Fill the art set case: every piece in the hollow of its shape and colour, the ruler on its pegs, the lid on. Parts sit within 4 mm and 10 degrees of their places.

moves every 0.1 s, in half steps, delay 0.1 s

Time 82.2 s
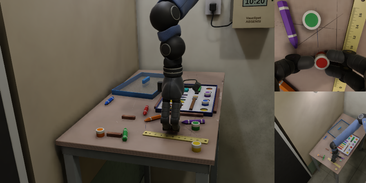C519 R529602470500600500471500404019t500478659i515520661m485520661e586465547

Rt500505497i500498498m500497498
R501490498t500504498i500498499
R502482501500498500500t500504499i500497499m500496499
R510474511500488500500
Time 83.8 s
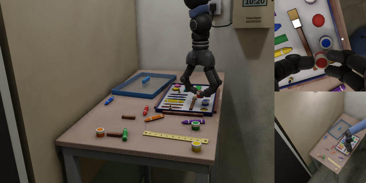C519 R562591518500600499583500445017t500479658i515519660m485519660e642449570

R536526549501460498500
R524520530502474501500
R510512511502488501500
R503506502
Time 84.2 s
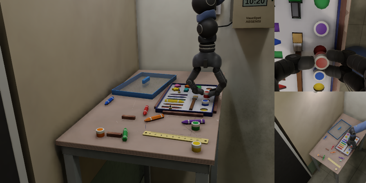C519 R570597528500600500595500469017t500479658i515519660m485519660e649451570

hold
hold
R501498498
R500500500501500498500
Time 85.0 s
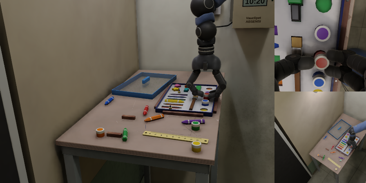C519 R569599529503600500595498469017t500479658i515519660m485519660e646452570

R502504497
R501502498t500503499
R501502498t500501500i500499500m500499500
Rt500499500i500501500m500501500
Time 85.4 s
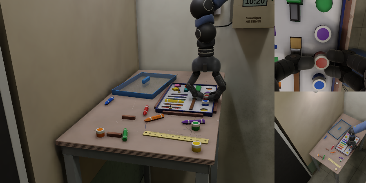C519 R569600529503600500595498469017t500479658i515519660m485519660e646452570

Rt500498500i500502500m500502500
Rt500497500i500504500m500504500
hold
Rm500503500
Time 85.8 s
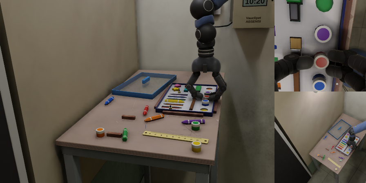C519 R569601529503600500595498469024t500476659i515523660m485522660e646453570

hold
R501490498
R501480498t500498500i500502500m500502500
R499470497
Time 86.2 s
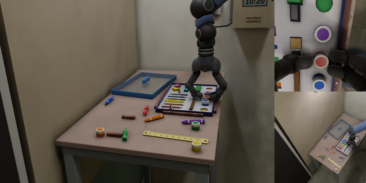C519 R569599529503600500595498469026t500475658i515524660m485524660e647452570

R500464493
R498462480
R493466465
R483480443e464496497
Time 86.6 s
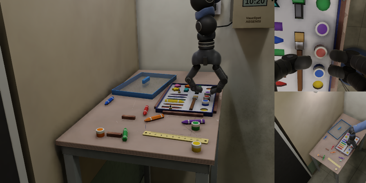C519 R568591525502600500595498469029t500474658i515525661m485525661e647450570

R477492418500498500500e437498493
R470498398
R467498384
R467496380499500502500
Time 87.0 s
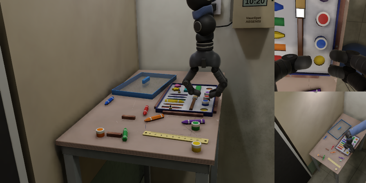C519 R561591504502600500595498470029t500474658i515525661m485525661e628451567

R467496380e398516467
R467496380e389512459
R465498379e389516455
R467498380499498502500e395520449
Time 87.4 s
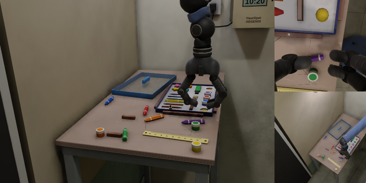C519 R554591478502600500595499470029t500474658i515525661m485525661e603455558

R465496379e395520442
R467500380e396524436
R467504383e399522431
R469512395
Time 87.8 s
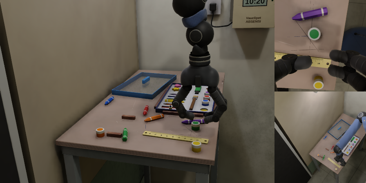C519 R546592451501600500596499471029t500474658i515525661m485525661e578459542

R473516412499498502500
R483514434
R491508457
R496504479
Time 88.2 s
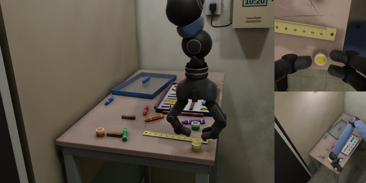C519 R541595436501600500596499471029t500474658i515525661m485525661e566464531

hold
hold
hold
R501506498
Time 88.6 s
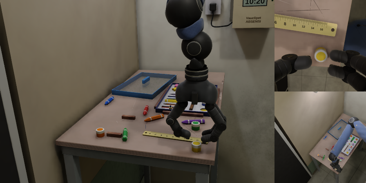C519 R541595436500600499596500471029t500474658i515525661m485525661e565465530

R501514498502500501500
R503518499
R504518498
R502518497
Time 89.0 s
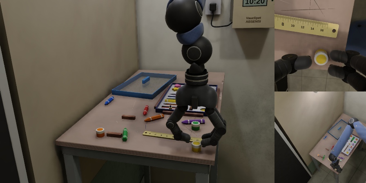C519 R541599436500600500596500471029t500474658i515525661m485525661e565468530

R502514497t500505500i500495499m500495499e502506501
R501508498t500506500
Ri500495500m500495500
Rt500503500i500495500m500495500
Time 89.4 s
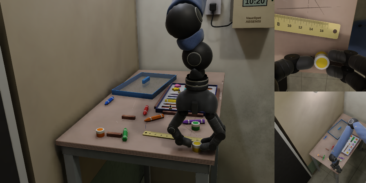C519 R541602436500600500596500471020t500479658i515521660m485521660e565469529

R501498498t500497500i500500501m500499500
Rt500499499i500499499
Rt500502498i500498498m500499498
R501496498t500504498i500497498m500497498
R506490510
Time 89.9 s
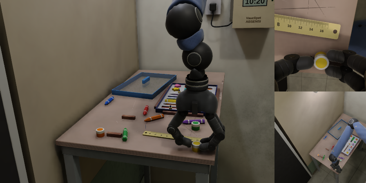C519 R541602436500600500596500471019t500478658i515519660m485520659e565469529

R511484525t500504499i500496499m500496499
R516474547
R524466565500502500500
R528458582e580456573
